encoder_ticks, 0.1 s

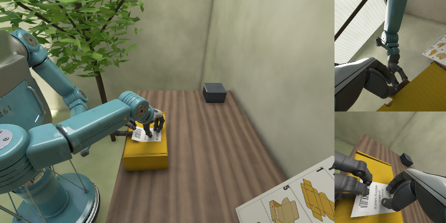R joints 92 16 -89 66 88 -48 -8, 623 -4 97, 0 0 -100, 56 83 0, 23, tips 16 27 124, 21 65 124, 4 65 124. L joints 33 9 -68 94 -83 -70 92, 540 -6 113, 94 2 -34, -34 -1 -94, 19, tips 16 -27 125, 21 -60 125, 4 -61 125. Torso joints 245. Base. Camera 661 -484 562, 3 80 -60, 100 -3 1
3094,2227,1030,2797,3050,1499,1960,23,16,27,124,21,65,124,4,65,124,2419,2149,1269,3119,1105,1257,3095,19,16,-27,125,21,-60,125,4,-61,125,245,0,0,2048

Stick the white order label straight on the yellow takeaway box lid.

3084,2228,1026,2795,3045,1509,1958,21,15,30,124,21,65,125,4,66,125,2419,2155,1253,3144,1112,1241,3078,13,15,-32,123,21,-60,125,4,-61,125,242,0,0,2048
